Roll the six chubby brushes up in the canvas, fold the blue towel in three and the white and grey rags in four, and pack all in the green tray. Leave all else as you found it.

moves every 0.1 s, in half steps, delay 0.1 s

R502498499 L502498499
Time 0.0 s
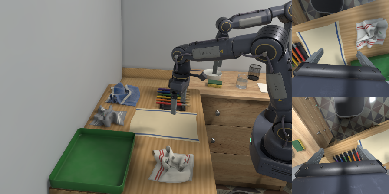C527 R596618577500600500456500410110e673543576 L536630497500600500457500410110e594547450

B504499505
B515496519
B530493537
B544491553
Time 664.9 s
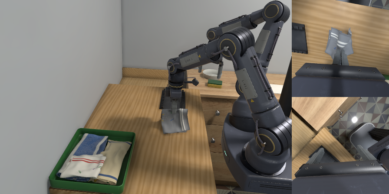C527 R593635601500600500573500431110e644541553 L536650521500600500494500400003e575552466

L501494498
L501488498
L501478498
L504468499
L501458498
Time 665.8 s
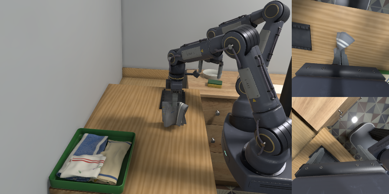C527 R593635601500600500573500431110e644541553 L535640521500600500494500400003e577549463

L476472482500524500500
L469480477500532500500
L464486473500536500500
L461490471500536500500
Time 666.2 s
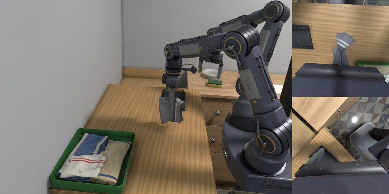C527 R593635601500600500573500431110e644541553 L530633518501600500480500402003e575549459

L459492470500536500500
L459492470501536502500
L459492470501536502500
L461492471500534500500
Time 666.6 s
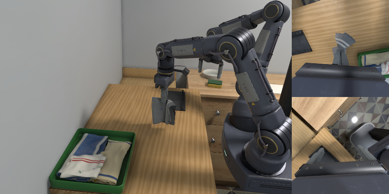C527 R593635601500600500573500431110e644541553 L520632512500600500452500412003e569551455

L461492471500534500500
L459492472500536500500
L459492470500536500500
L459494470501536502500
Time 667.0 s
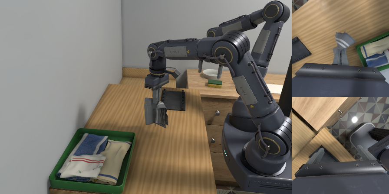C527 R593635601500600500573500431110e645541553 L512630507500600500434500425003e566553453

L457494470499534504500
L452496469496532509500
L446498469496532516500
L444498470495530520500
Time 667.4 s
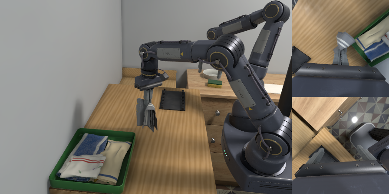C527 R593635601500600500573500431110e645541553 L501630500496600499416496446003e561556450

L444498470495530520500
L444498468495530520500
L444498470495528520500
L442498470495530520500
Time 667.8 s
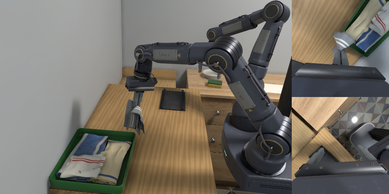C527 R593635601500600500573500431110e645541553 L489630494482598498408482466003e560556447

L442498470495530520500
L444500470495530520500
L447498471495530520500
L445498473495530518500
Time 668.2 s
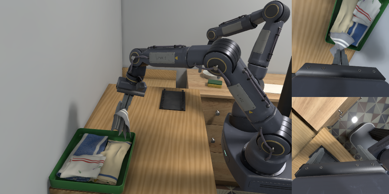C527 R593635601500600500573500431110e645541553 L477630489468595500406468487003e557558443

L443498474496530518500
L441498475497530519500
L442498476498526521500
L439500481498516521500
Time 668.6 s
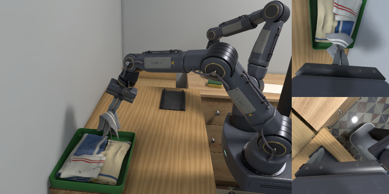C527 R593635601500600500573500431110e645541553 L464629484456590505411456508003e554560439

L438502484499506521500
L434502487503502520500
L435502489503500518500
L440500492503500518500
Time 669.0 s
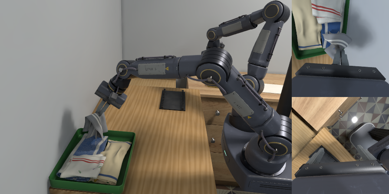C527 R593635601500600500573500431110e645541553 L451630481445583508418444512003e549565439

L450500493502500516500
L465500493501500512500
L480498495
L491498496501500504500
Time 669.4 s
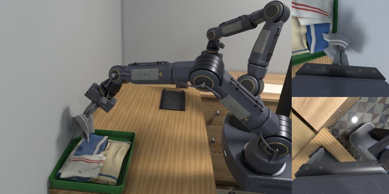C527 R593635601500600500573500431110e645541553 L441631480438578509423437511003e547568440

hold
hold
L504498499
hold
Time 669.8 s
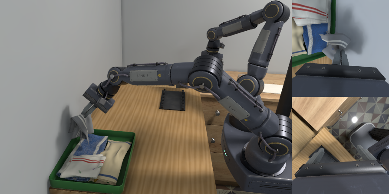C527 R593635601500600500573500431110e645541553 L440631480436577509424436511003e546569440

hold
hold
hold
hold
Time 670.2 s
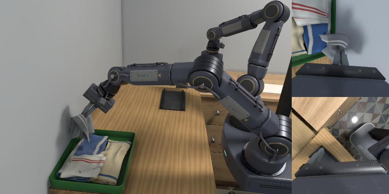C527 R593635601500600500573500431110e645541553 L440631480436577509424436511003e546569440

hold
hold
hold
hold
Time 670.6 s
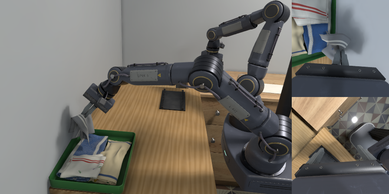C527 R593635601500600500573500431110e645541553 L440631480436577509424436511003e546569440

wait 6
L498498499
L496498499
L491500498501500502500
L485502500501500504500
L481504499500500506500
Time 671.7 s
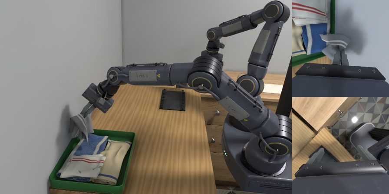C527 R593635601500600500573500431110e645541553 L439631480436576510424435511003e546570441

L479506499
L485512500501500504500
L492520500
L499524498
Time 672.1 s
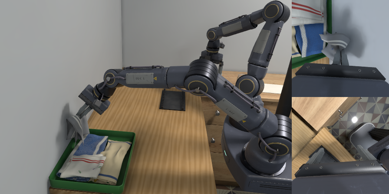C527 R593635601500600500573500431110e645541553 L435633480434575510426433511003e543573442

L503524497
L512520497
L518514497
L524508498
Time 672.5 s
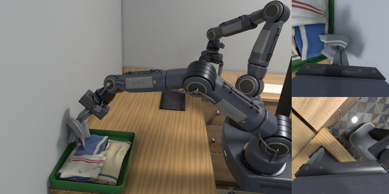C527 R593635601500600500573500431110e645541553 L435638480434574510427433510003e543574442

L526506495
L528504495501500502500
L526504495
L524502496
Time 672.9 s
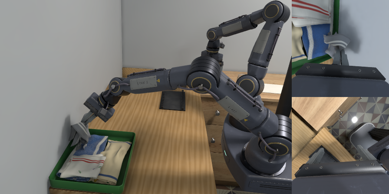C527 R593635601500600500573500431110e645541553 L440640479433574510427433510003e546570441

L522504496
L514502496
L510502497
L506498498501500502500
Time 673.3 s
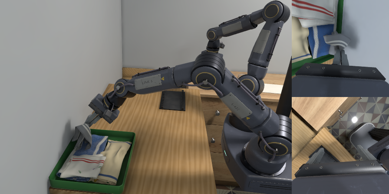C527 R593635601500600500573500431110e645541553 L444641479433574510427432510003e548567441

L504498499
hold
hold
hold
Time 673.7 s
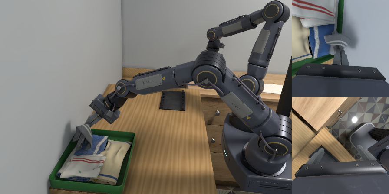C527 R593635601500600500573500431110e645541553 L444641479433573510428432510003e549566441

hold
hold
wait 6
L504498499
L508496498
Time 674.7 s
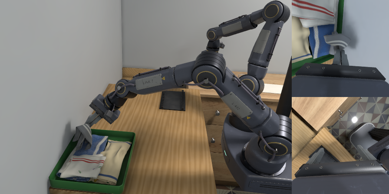C527 R593635601500600500573500431110e645541553 L444641479433573510428432510003e549566441

L512496497
L517496495
L524496496
L526494497
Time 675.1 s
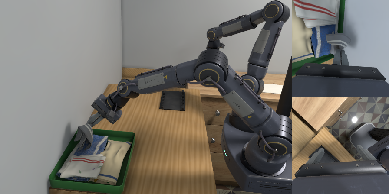C527 R593635601500600500573500431110e645541553 L447640478432573510428432510003e550564441

L528494495
L526494495
L524494496
L522494496
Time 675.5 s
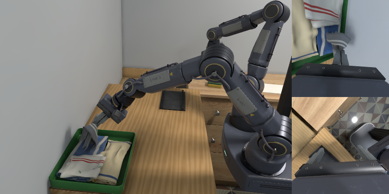C527 R593635601500600500573500431110e645541553 L453639477433573510428432510003e555560441

L515496496
L510496497
hold
hold
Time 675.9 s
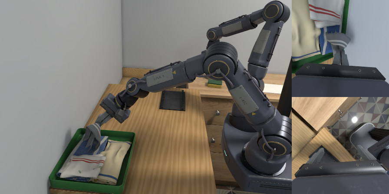C527 R593635601500600500573500431110e645541553 L455639477433573510428432510003e556559441

L502500499
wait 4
L504500499
L506502498
L510506497500498500500
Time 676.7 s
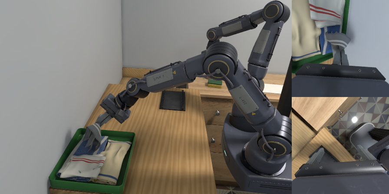C527 R593635601500600500573500431110e645541553 L455639477433573510428432510003e556559441

L514510496
L515514496500498500500
L517516495499498498500
L519518495
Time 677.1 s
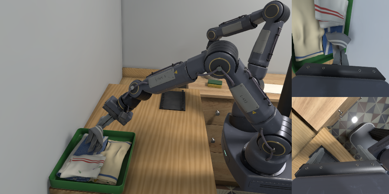C527 R593635601500600500573500431110e645541553 L457642477433573509427432509003e557558442

L520520497499498498500
L518520497499496498500
L518520497
L518520497499498498500
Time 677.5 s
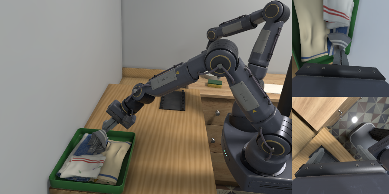C527 R593635601500600500573500431110e645541553 L461646476434575507426434508003e558557445

L518520497499498498500
L517520495499496498500
L518518497499496498500
L517518495
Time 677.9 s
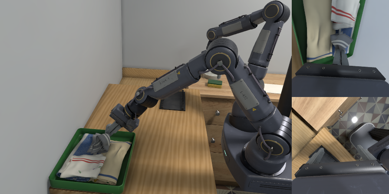C527 R593635601500600500573500431110e645541553 L465651476435576505424435506003e559557449

L514516496499498498500
L510510497
L506506498
hold
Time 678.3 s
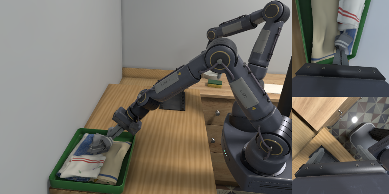C527 R593635601500600500573500431110e645541553 L466654475436577505424436506003e559557451

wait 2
L504498499
L506500498
L512502497501500498500
L515504496
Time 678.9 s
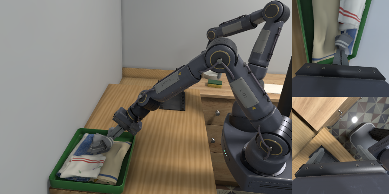C527 R593635601500600500573500431110e645541553 L467654475436577505424436506003e560557451

L519506495499500498500
L522508496499500498500
L520506497499500498500
L517506495499500498500
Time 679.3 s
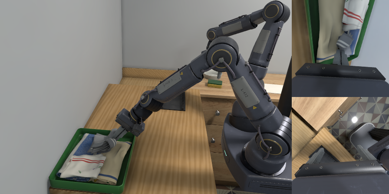C527 R593635601500600500573500431110e645541553 L471656475437578505422437506003e561556452

L512504499499500498500
L508502500
L506500498
hold
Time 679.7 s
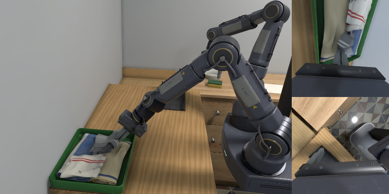C527 R593635601500600500573500431110e645541553 L473657475438579504422438506003e562556452

L501498498
hold
hold
L504502499501500498500
L504506499501500496500
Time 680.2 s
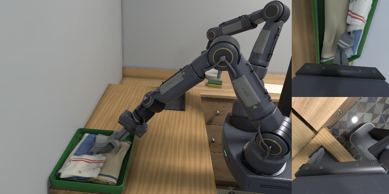C527 R593635601500600500573500431110e645541553 L473657474438579504422438506003e562556452

L503506497501500496500
L503506497499500496500
hold
hold
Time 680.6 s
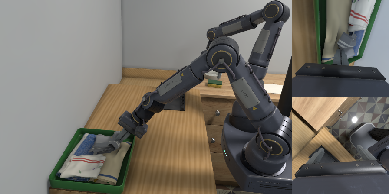C527 R593635601500600500573500431110e645541553 L473658474441581504420441506003e560556450

hold
L502498499500500500519
hold
hold
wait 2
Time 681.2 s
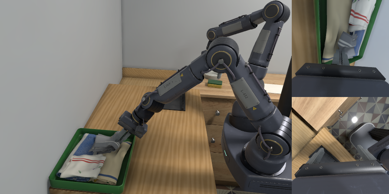C527 R593635601500600500573500431110e645541553 L474659474441581504419441506020e560557450

hold
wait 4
L504498499
L506496498501500498500
L510492497501500496500
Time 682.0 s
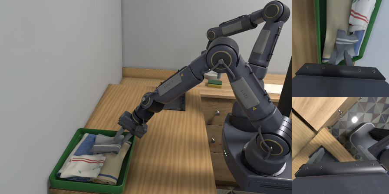C527 R593635601500600500573500431110e645541553 L474659474441581504419441506022e560556449

L513488494500500494500
L516484498500500494500
L518482497500500492500
L518476497499500488500
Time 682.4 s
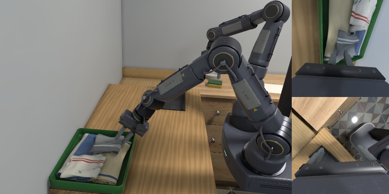C527 R593635601500600500573500431110e645541553 L476656474445583504417445506022e561555444

L517470495498502484500
L517466495499504482500
L517464495499504480500
L515466496499504480500
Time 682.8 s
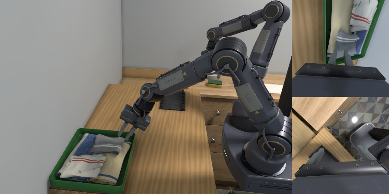C527 R593635601500600500573500431110e645541553 L480650473455589504411455508022e561554435

L514472498500502484500
L510480499499502488500
L506486500
L504492499
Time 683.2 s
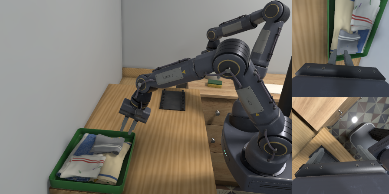C527 R593635601500600500573500431110e645541553 L482645473465594504407465510022e561554433

hold
hold
hold
L499500498501496498522
L497500497503492497500
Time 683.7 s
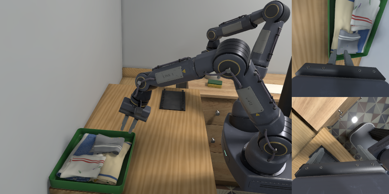C527 R593635601500600500573500431110e645541553 L482644473466594504407465510022e561554433

L491500498505486496500
L487498497505480496500
L482498496507472496500
L481500497509468495500
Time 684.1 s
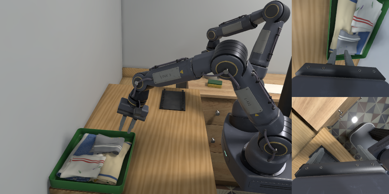C527 R593635601500600500573500431110e645541553 L480644473468595503405468498039e559556435

L481500497511466495500
L479498498511468495500
L479498498509468495500
L481500497509466495500
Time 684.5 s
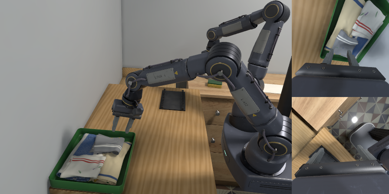C527 R593635601500600500573500431110e645541553 L476644473471596503407472476044e557558436

L481500497511466495500
L481500497511468493500
L479502498509468494500
L479504498509466495500
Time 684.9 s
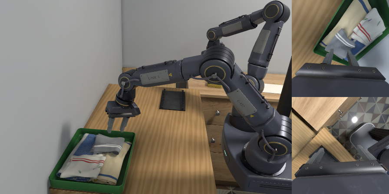C527 R593635601500600500573500431110e645541553 L470645472475597503416480450044e552563440

L479504498510466497500
L478506496508466498500
L478506496507466496500
L478508496507466496500
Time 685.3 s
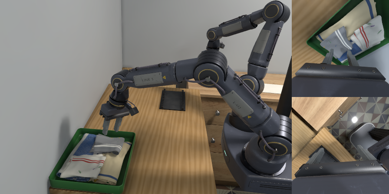C527 R593635601500600500573500431110e645541553 L466646472477597503431486430044e548567443

L477508498508466498500
L477510498508466498500
L479510498508466498500
L479510498508466498500
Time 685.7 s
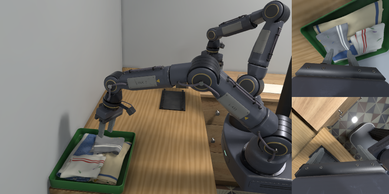C527 R593635601500600500573500431110e645541553 L460648472479598503450492414044e544572445

L481508497508468498500
L482510496507466496500
L484512496507466496500
L485512498506468498500
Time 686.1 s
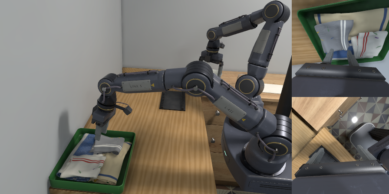C527 R593635601500600500573500431110e645541553 L456651472481598503473498404044e540578448

L487516497504478499500
L487524499
L491528498
L498526499
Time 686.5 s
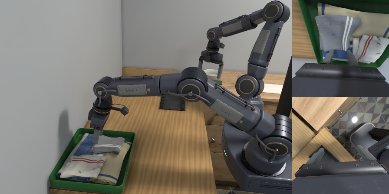C527 R593635601500600500573500431110e645541553 L453654471482598503486500401044e538582449

L501516498
L503510497
L502504499
hold
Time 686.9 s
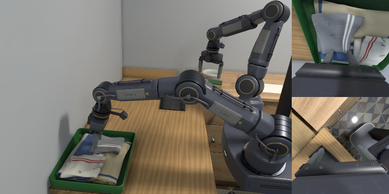C527 R593635601500600500573500431110e645541553 L453658471481598503485500401044e537584449

hold
L501498498
hold
L501502498
L504504499
L504508499
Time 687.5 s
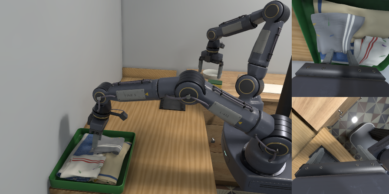C527 R593635601500600500573500431110e645541553 L453659472481598503485500401044e537584449

L503512497
L503518497
L503520497
L503518497
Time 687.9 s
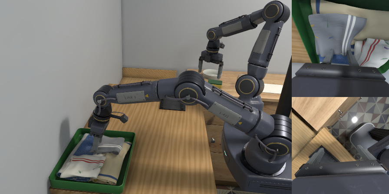C527 R593635601500600500573500431110e645541553 L453663471481598503485500401044e537585449

L503516497
L502512499
L502508499
hold
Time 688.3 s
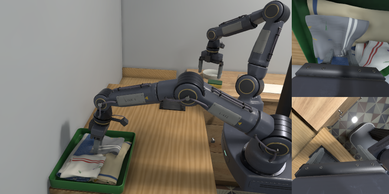C527 R593635601500600500573500431110e645541553 L453665471481598503485500401044e537586449

hold
L502502499500500500510
hold
L502502501
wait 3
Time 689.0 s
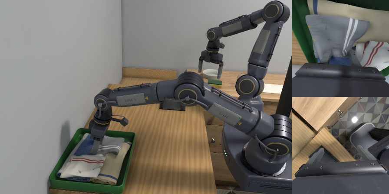C527 R593635601500600500573500431110e645541553 L453665471481598503485500401054e537586449

hold
hold
L502502499500500500510
L502502501
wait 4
